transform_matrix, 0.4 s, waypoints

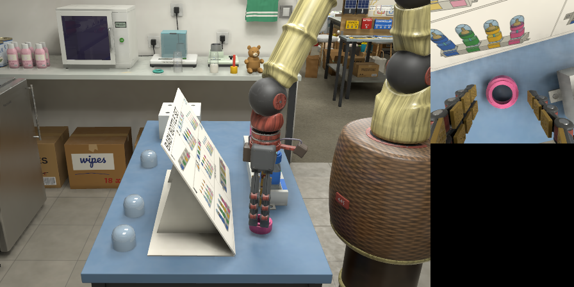R 522 107 52, 0 0 -100, -54 -84 0, 78. Base. Camera 924 867 578, -32 -86 -39, -94 35 1
matrix: 0.840 -0.543 -0.002 0.522 -0.543 -0.840 -0.001 0.107 -0.001 0.002 -1.000 0.052; gripper: 0.078
base: 0.000 0.000 0.000

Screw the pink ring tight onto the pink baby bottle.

matrix: 0.840 -0.543 0.002 0.522 -0.543 -0.840 0.000 0.107 0.002 -0.001 -1.000 0.025; gripper: 0.042
